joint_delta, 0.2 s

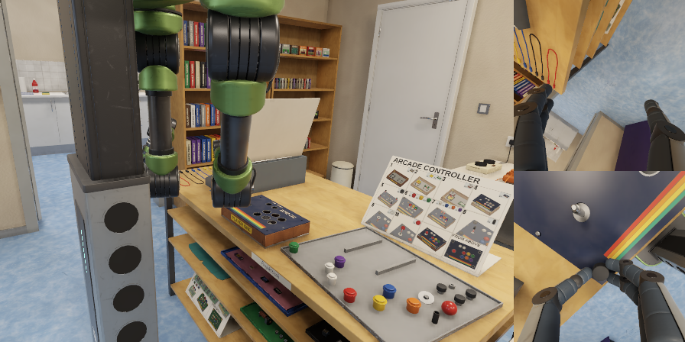R joints -63 23 77 -13 -62 -161, 367 300 876, 0 0 -100, -69 -72 0, 19, tips 0 -18 146, 12 17 147, -12 17 146. L joints 69 -9 126 -30 -114 -46, 166 595 941, 16 53 -83, -85 -36 -39, 126, tips 0 75 145, 12 -74 147, -12 -74 147. Torso joints 665. Base. Camera -241 -736 1366, 55 78 -29, 82 -57 4

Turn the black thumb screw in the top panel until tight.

R471531451325398818481t500513495i500490496m500490497 L500500500500500500500 B500500500
